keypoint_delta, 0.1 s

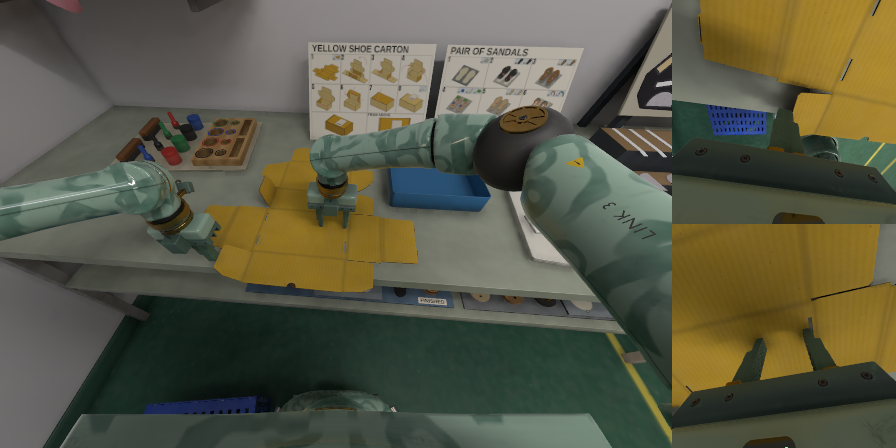R -8 479 380, 0 100 0, 100 0 -10, 52. L -282 457 268, 13 99 -2, 99 -13 -9, 0. Base. Head 0 52. Camera 494, 0 79 62, 100 0 0

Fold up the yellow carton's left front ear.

R500509501505499498496499498 L501487503526495496517500497 B500500500 E501500
